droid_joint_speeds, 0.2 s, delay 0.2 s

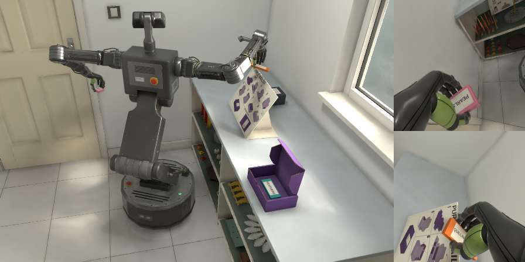R joints 69 125 -49 103 118 -74 -15, 251 -557 1092, -2 1 -100, 100 0 -2, 34, tips 14 22 124, 21 72 125, 4 72 125, -13 67 121, -27 69 109. L joints 67 124 -104 117 130 -32 -70, 208 478 803, -1 -1 -100, -87 50 0, 45, tips 15 -17 124, 21 -77 125, 4 -77 125, -13 -77 122, -27 -74 109. Torso joints 354. Base. Camera -1664 -706 1905, 80 21 -56, 26 -97 1

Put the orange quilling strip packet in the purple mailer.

[0.00, 0.00, 0.00, 0.00, 0.00, 0.00, 0.00, 0.79, 0.000, 0.000, 0.000, 0.000, 0.000, 0.000, 0.000, 0.000, 0.000, 0.000, 0.000, 0.000, 0.000, 0.000, 0.000, 0.00, 0.00, 0.00, 0.00, 0.00, 0.00, -0.01, 0.69, 0.000, 0.000, 0.000, 0.000, 0.000, 0.000, 0.000, 0.000, 0.000, 0.000, 0.000, 0.000, 0.000, 0.000, 0.000, 0.000, -0.236, -0.150, -0.40]
